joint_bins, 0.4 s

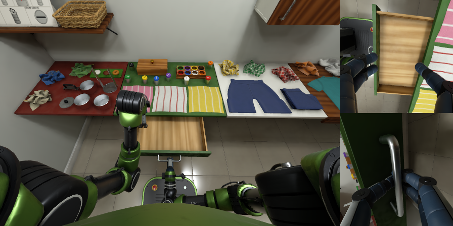R joints -96 -17 83 -97 -99 -67, 289 -1 722, 87 0 -50, -50 0 -87, 0, tips 0 -3 143, 12 1 145, -12 1 145. L joints -18 8 142 -13 -112 -170, 430 129 1004, 0 0 -100, 100 0 0, 66, tips 0 42 145, 12 -40 147, -12 -40 147. Torso joints 573. Base. Head 0 57. Camera 103 1 1565, 54 0 -84, 0 -100 0

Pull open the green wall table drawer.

125 128 128 129 126 128 0 128 128 128 128 128 128 128 128 128 128 128 128 128 128 128 134 128 128 128 128 128 128 128 128 128 128 128 128 128 128 128
